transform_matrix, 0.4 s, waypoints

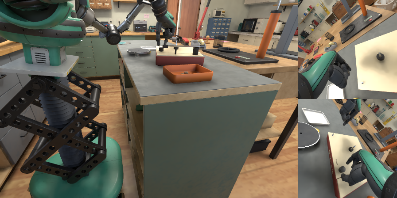R 489 74 959, -7 1 -100, 84 55 -5, 22, tips 15 21 125, 15 73 125, 6 44 73, -10 40 63, -22 39 56. L 578 264 995, -1 0 -100, -99 -11 1, 0, tips 21 -44 80, 18 -48 124, 6 -44 74, -10 -40 66, -23 -38 60. Base. Camera 233 -687 1057, 21 86 -47, 97 -24 1
right matrix: -0.544 0.836 -0.071 0.489 0.838 0.546 0.013 0.074 0.050 -0.052 -0.997 0.959; gripper: 0.022; thumb: 0.015 0.021 0.125; index: 0.015 0.073 0.125; middle: 0.006 0.044 0.073; ring: -0.010 0.040 0.063; little: -0.022 0.039 0.056
left matrix: 0.111 -0.994 -0.006 0.578 -0.994 -0.111 -0.002 0.264 0.002 0.007 -1.000 0.995; gripper: 0.000; thumb: 0.021 -0.044 0.080; index: 0.018 -0.048 0.124; middle: 0.006 -0.044 0.074; ring: -0.010 -0.040 0.066; little: -0.023 -0.038 0.060
base: 0.000 0.000 0.000

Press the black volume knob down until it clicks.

right matrix: -0.544 0.837 -0.054 0.516 0.838 0.545 0.012 0.017 0.039 -0.039 -0.998 0.985; thumb: 0.016 0.021 0.125; index: 0.015 0.072 0.125; middle: 0.006 0.044 0.074; ring: -0.010 0.040 0.065; little: -0.021 0.039 0.058
left matrix: -0.232 -0.972 0.020 0.553 -0.973 0.232 -0.007 0.210 0.002 -0.021 -1.000 0.989; thumb: 0.021 -0.044 0.081; index: 0.017 -0.048 0.124; ring: -0.010 -0.040 0.067
